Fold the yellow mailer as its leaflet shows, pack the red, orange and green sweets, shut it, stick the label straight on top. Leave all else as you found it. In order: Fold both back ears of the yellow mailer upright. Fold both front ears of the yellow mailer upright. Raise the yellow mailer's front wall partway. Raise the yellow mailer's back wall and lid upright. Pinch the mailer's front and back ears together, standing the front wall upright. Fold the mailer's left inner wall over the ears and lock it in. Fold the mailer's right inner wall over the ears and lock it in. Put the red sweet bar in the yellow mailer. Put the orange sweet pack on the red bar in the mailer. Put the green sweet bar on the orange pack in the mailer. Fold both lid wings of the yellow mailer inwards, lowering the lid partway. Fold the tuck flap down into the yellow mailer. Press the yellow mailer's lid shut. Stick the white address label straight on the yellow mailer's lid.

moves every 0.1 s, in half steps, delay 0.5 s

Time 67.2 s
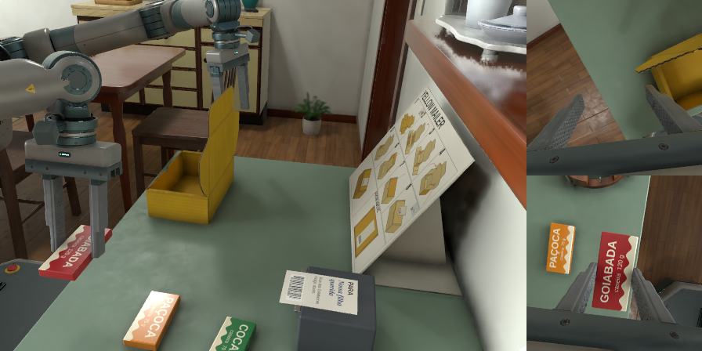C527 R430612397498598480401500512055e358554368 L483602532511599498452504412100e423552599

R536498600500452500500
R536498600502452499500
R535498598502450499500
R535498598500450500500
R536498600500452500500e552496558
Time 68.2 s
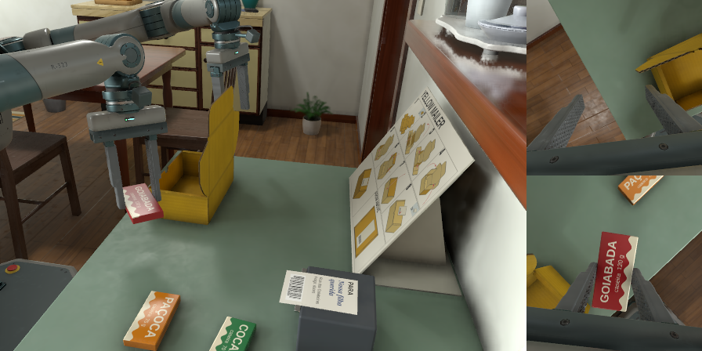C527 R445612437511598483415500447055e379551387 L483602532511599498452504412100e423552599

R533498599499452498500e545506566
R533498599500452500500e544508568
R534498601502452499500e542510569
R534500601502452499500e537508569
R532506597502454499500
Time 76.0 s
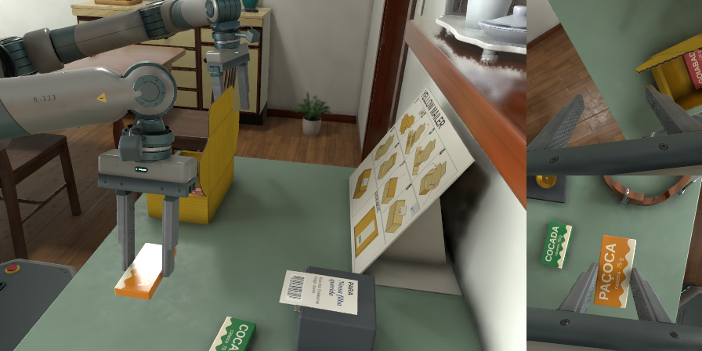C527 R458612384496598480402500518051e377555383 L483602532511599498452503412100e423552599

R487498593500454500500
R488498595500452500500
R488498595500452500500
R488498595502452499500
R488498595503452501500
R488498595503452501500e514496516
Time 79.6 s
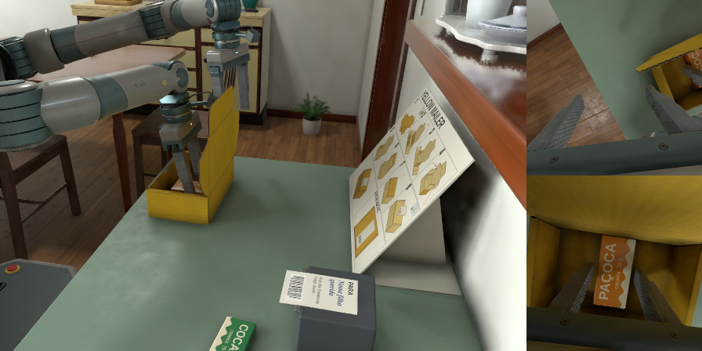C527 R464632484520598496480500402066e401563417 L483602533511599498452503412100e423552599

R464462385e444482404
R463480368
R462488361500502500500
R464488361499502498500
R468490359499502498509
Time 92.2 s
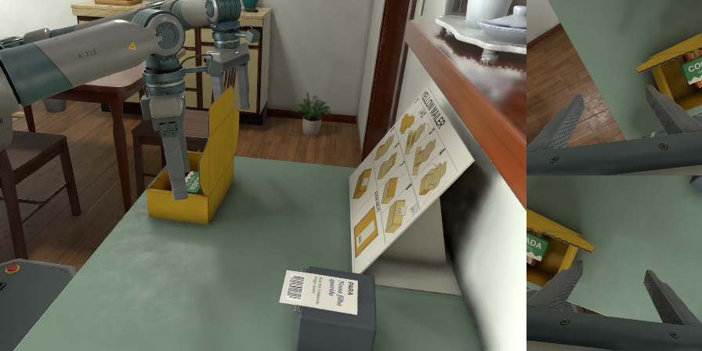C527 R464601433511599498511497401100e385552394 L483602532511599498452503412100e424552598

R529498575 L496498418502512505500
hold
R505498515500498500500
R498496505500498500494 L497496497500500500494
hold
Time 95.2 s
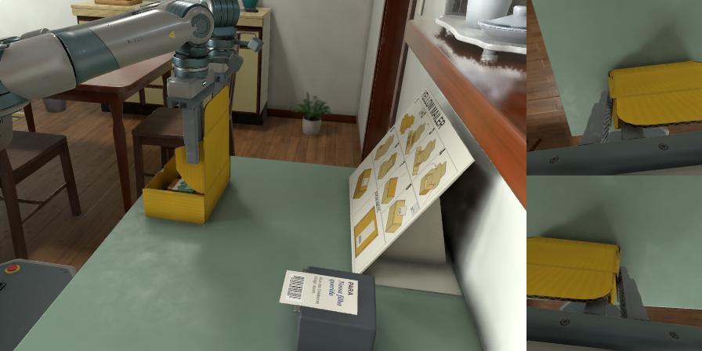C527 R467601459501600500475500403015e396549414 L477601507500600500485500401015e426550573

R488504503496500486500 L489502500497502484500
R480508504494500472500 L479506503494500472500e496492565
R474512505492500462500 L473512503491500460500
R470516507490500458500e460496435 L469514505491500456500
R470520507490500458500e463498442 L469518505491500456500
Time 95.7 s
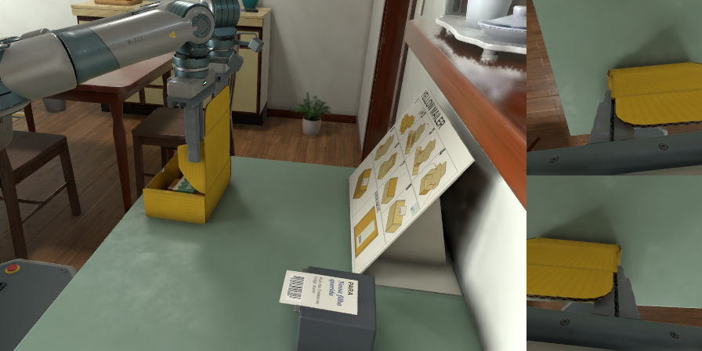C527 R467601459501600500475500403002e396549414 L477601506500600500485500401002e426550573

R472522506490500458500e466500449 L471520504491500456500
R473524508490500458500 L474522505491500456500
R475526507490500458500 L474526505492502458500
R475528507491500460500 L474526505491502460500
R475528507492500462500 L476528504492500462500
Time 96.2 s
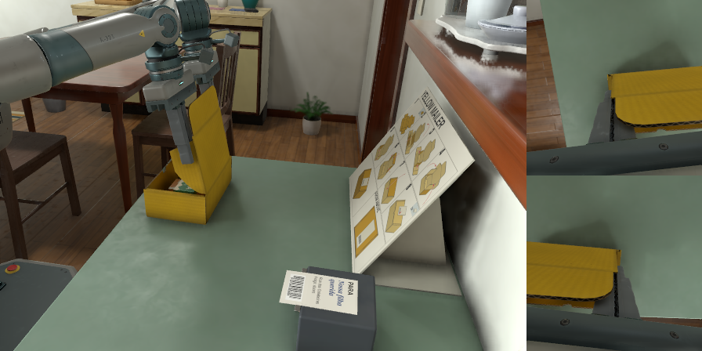C527 R462603460526596494475501403002e389548401 L472603507526597495485499401002e424548589

R476530506492500462500 L476530504492500462500
R478530505491500465500 L479530503493500464500
R485524505494498476500 L484524503496500476500
hold
R495508502500500500500 L494508501500500500500
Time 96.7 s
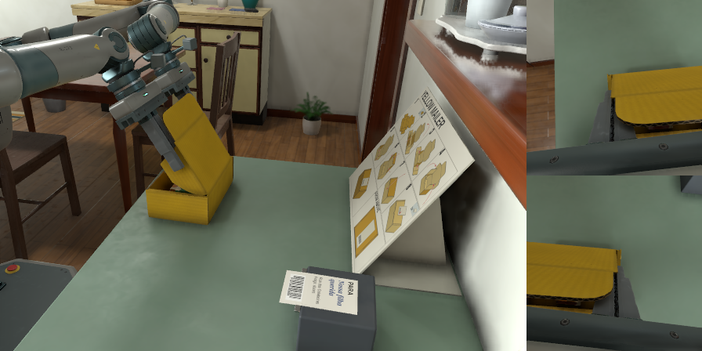C527 R458607461556582488475503403002e383550393 L468607508556582489484498401002e423550600

Re502496504 L496506500
hold
hold
hold
hold
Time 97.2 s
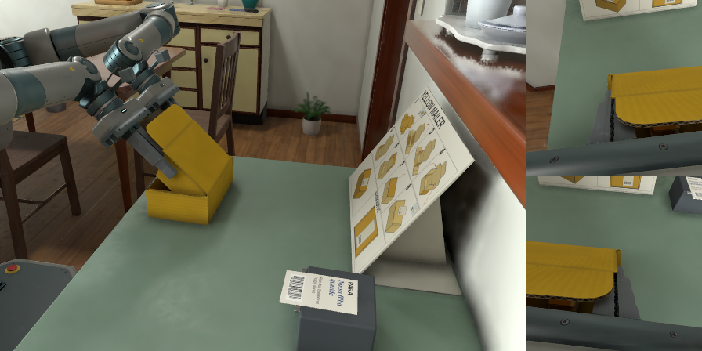C527 R456610461571569486477504403002e383554391 L465610509571569486484497401002e423554602

R497506503501500506512
hold
hold
hold
R478480505498498501500
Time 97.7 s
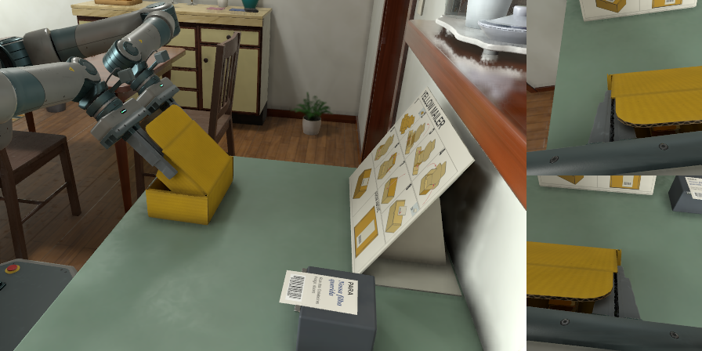C527 R456610461571569485476504403002e383553391 L465610509571569486484496401002e423554602

R446454511496494502500
R418424517494492507500
R404406521497494519500
R408396524502496530486e468414512
R420394527505500541500
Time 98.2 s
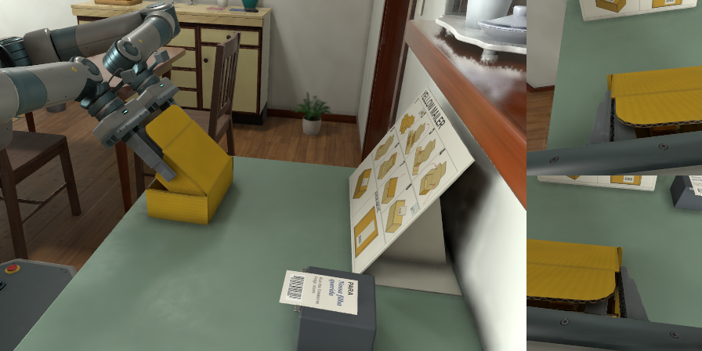C527 R455611462569571486476503403014e383553391 L465610508571569486484496401002e423554602

R458398534508500547500
R511408545510500548500
R558432557510500548500
R585464567510500546500
R565498563508500538500
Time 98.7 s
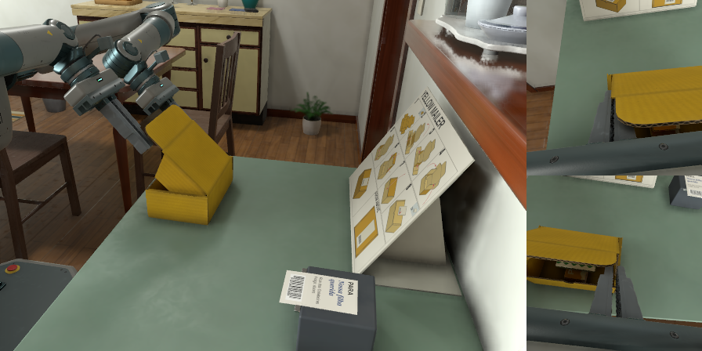C527 R438593466560579488480500402000e378538392 L465610508571569486484497401002e423554602

R519524546
R485532524 L498506501500500504512
R475522509
L500500500
hold
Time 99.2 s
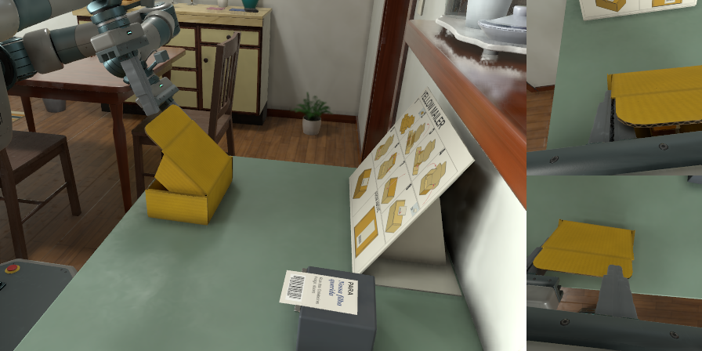C527 R447581477530595493480499402000e386533408 L465610508571569486484497401002e423554602

L481482506503502501500e495482502
L448454512506506499500e486458504
L435436531505508502500e476450535
L448438560503512512500e463464580
L488454577500514524500e458488606
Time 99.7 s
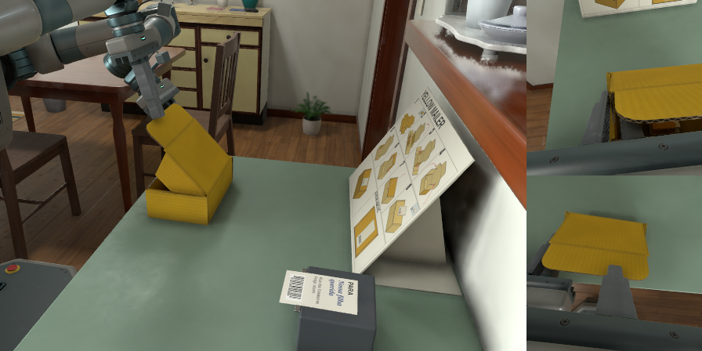C527 R445585480527596494480500402000e388535410 L465611508569571486484496401014e423554602

L530470572496520535500e460510607
L562480545493524538500
R500502500 L581484510491530539500
L590486482490532537500
L591486464489532535500
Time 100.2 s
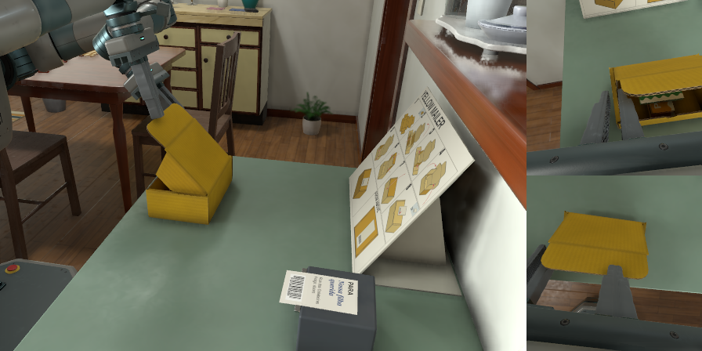C527 R445585480527596494480500402000e388535410 L457602516565574483478498403014e418547612

L579492441487532534522
L559502410485530531500
L537510383484526527530e545534386
L518516363482522523500e544534373
L506518355481520522521e538536369
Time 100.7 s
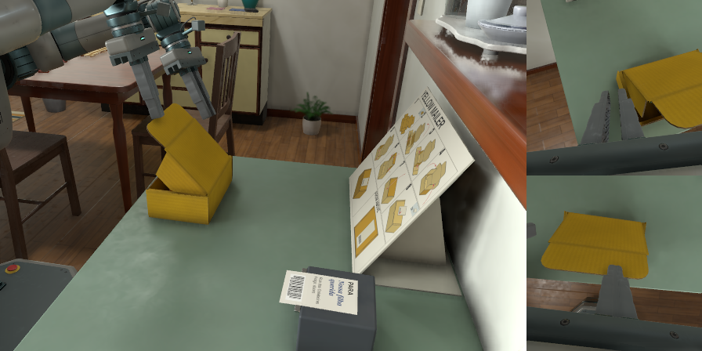C527 R445585480527596494480500402000e388535410 L472599519537588469462484409014e417552618

L500520353481520522500e531540364
L498522352481518522500e524544358
L497524355483518521500e516544348
L490542375484514518500e509550373
L481574412488510512500
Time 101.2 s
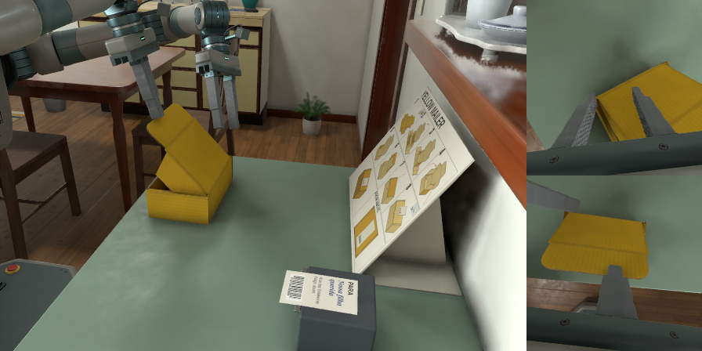C527 R445586480527596494480500402000e388535410 L480601497511588454451465420080e426558596

L477582453
L483558481496502502500
hold
hold
hold
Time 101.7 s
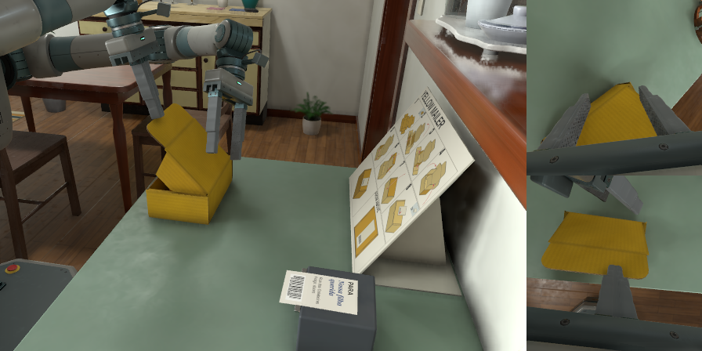C527 R445586480527596494480500402000e388535410 L480608470493583445448449431080e429567570

hold
R487506501497496484500 L487502506500498500500
R477512503495494469500e482492473 L477504508500496500500
R470522502492496458500 L477502508
R470528502490498454500 L485498505
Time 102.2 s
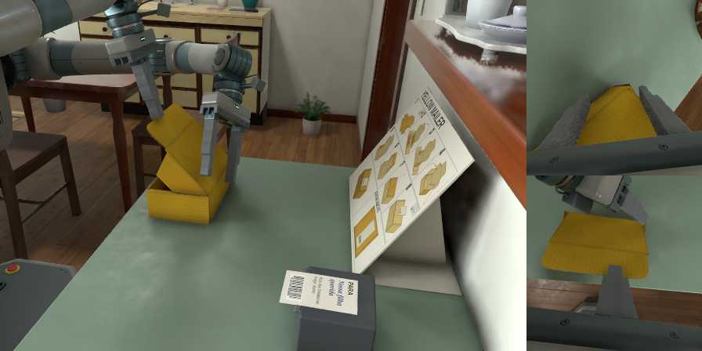C527 R445586480527596494480500402000e388535410 L478616467491582443448448433080e429572570

R471536504490500452500
R476542504490500452500
R480548504492500453500
R484554503492500453500 L496500502
R490564502492500458500
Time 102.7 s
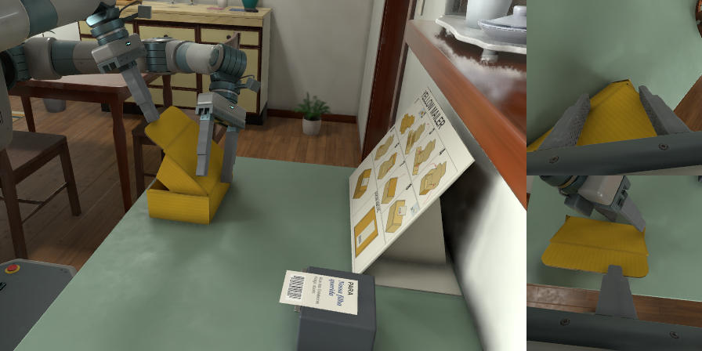C527 R441588480546589491482500402000e385533406 L475616468493582443449448432080e430573574

R500574500494500461500e541548534
R513580499494500468500
R525580498495500474500 L494502501
R531564495498500495500 L492510501
R532546494501500517500 L491518500
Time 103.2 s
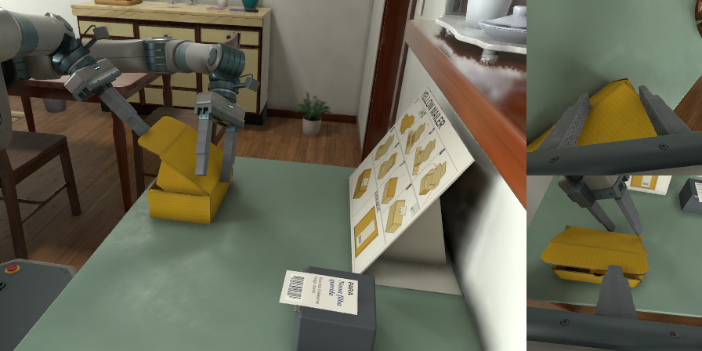C527 R436597481572568487482500402000e387535408 L475616468493582443448448432081e430573574

R536528493507500534500 L491522500
R534518493509500544500e479498463 L493520499
R525514493510500548500 L493520499
R512510497510500548500 L493522499
R498510501509500544500 L494522501
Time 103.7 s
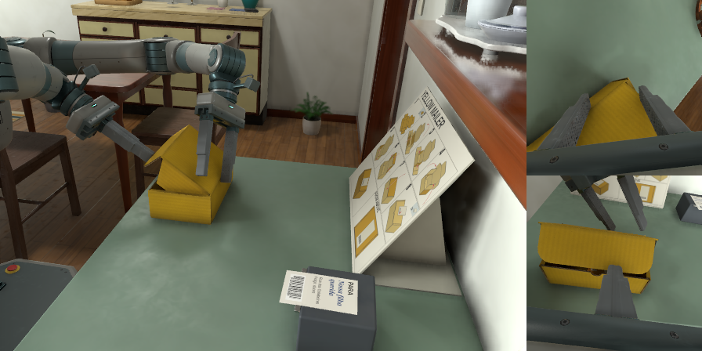C527 R440612481580558485482500402000e394546411 L475617468493582443448448432080e430573575

R491510504508500538500 L494524501
R491508504505500526500
R496504502505500515500
hold
R500498500
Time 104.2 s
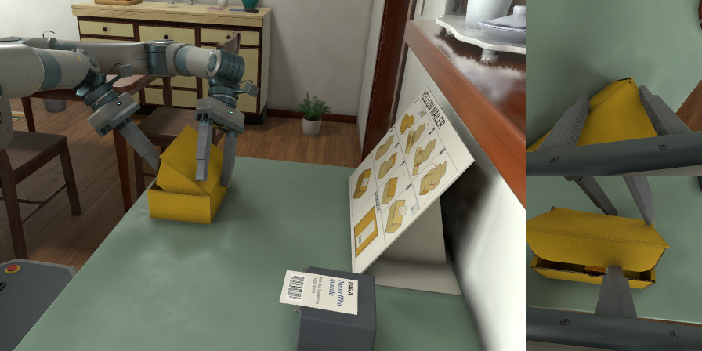C527 R444615480558581489482500402000e390545405 L475620468493582443449448432080e430575575

hold
hold
hold
R500502500500498500500 L497518503503498501500
R498506501499496503500 L498524505503496501500
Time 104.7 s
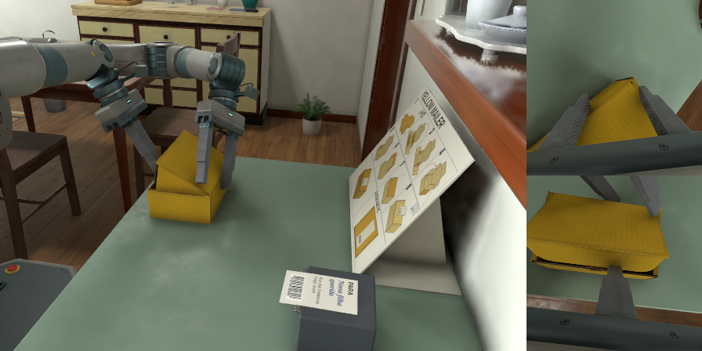C527 R443617480547588492482500402000e390546405 L475621468493581442449447432081e430576575

R496508502 L498526505
R496504500 L498528505504496500500
R487498501 L500526504
R477492503 L499528503
R458482508e493482499 L499530503
R446474507502502499500e487476495 L499520503
R455472492510508493500e476484471 L505480502e499478487
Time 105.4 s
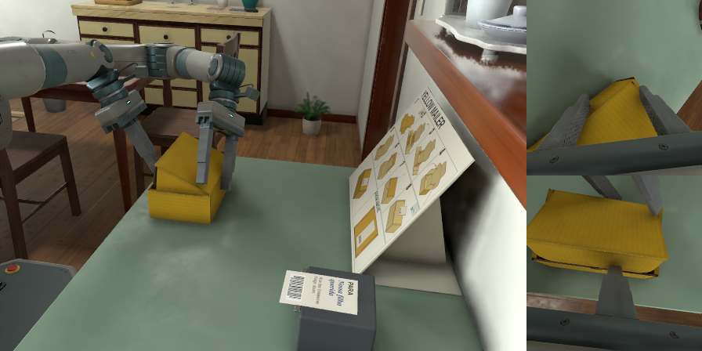C527 R443618480547588492484500401000e390546404 L475622468493581442450446432081e430577576

R476476471519516485500 L507432501
R494480457528522479500 L495394502
R500482450531524477500 L469384503
R503482448533526476500 L435422511513492499500
R507484447532526475500 L411466516523486503500e492442521
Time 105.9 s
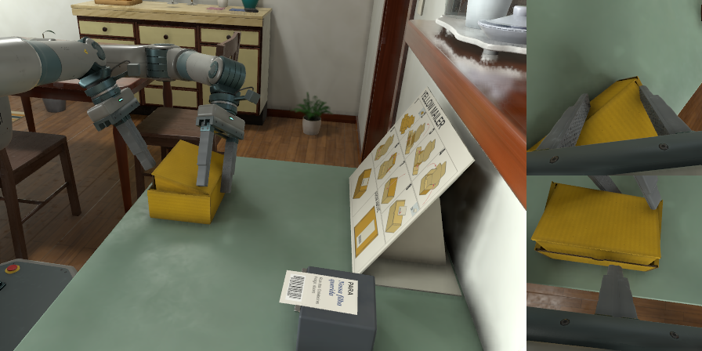C527 R436615481547588493484500401000e388543403 L475623469493581442451446432081e430578576

R511484445532526475500 L392498518531480506500e489438516
R513484442532526475500 L386516520534478507500
R516484438532526475500 L394534519531480506500
R522486436531526475500e440552435 L410550518527482506500
R529488432531526475500e440554439 L439556512518488505500
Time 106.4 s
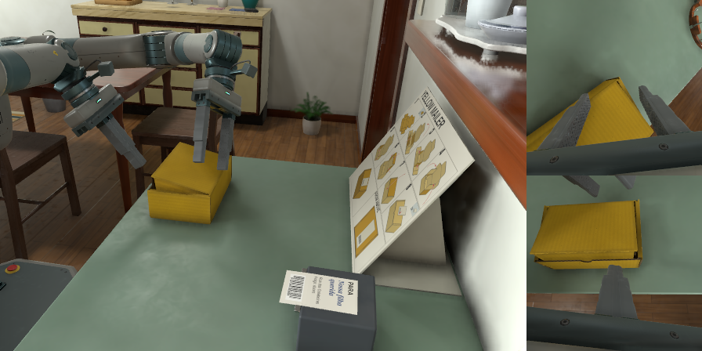C527 R435611472559581501470523407000e379549387 L470607470495584445452450428080e429565578

R536488429531526475500e439558442 L466552508
R546490422532526475500e436560445 L486536504
R558492415532526475526
R572496407531526475500
R583498402529524476500
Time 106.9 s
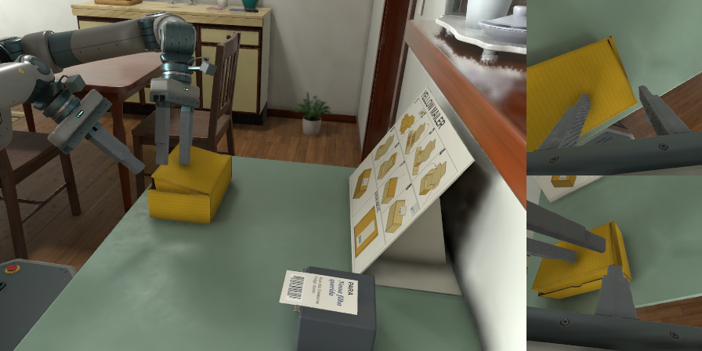C527 R439608460573568506461549422000e367559373 L450612473499593463465465413080e427557579

R591502400527522477500e461552476
R594502401525522478500
R596502400525522478500
R596502400525522478500
R595504399527522477500e495546498 Le502508499
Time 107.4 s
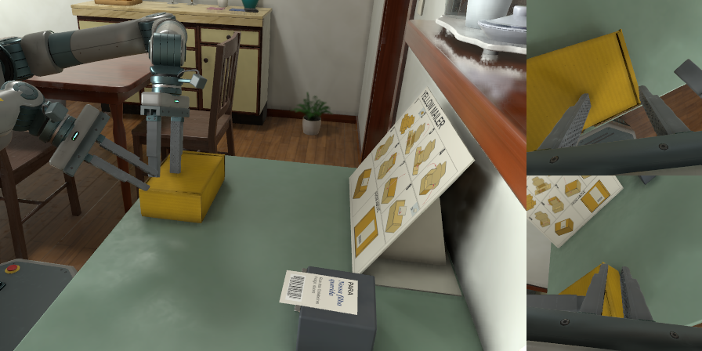C527 R450607443584554506458571443026e354571363 L448617473498594466467468411080e428558578

R595502399527522477500e503546503 L496506502
R595502399527522477500e512542508
R596502400525522478500e522556514
R593504399525522478500e527576521
R593502399525522478500e531602530
